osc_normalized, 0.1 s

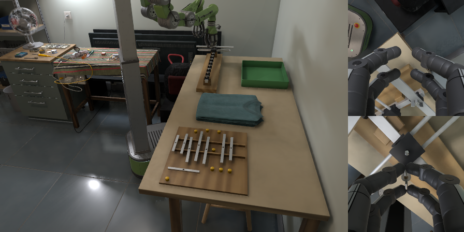R 528 117 146, -1 -1 -100, 35 -94 0, 0, tips 18 -8 147, 18 8 146, -18 8 146, -18 -7 146. L 510 341 161, 0 0 -100, 92 40 0, 14, tips 18 15 146, 18 -15 147, -18 -16 147, -18 15 147. Base. Camera -251 -1776 827, 20 82 -54, 96 -26 -4

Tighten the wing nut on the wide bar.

[0.000, 0.000, 0.000, 0.000, 0.000, 0.000, 1.00, 0.000, 0.000, 0.000, 0.000, 0.000, 0.000, 0.000, 0.000, 0.000, 0.000, 0.000, 0.000, 0.000, 0.000, 0.000, 0.000, 0.000, 0.000, 0.78, 0.000, 0.000, 0.000, 0.000, 0.000, 0.000, 0.000, 0.000, 0.000, 0.000, 0.000, 0.000, 0.000, 0.000, 0.000]
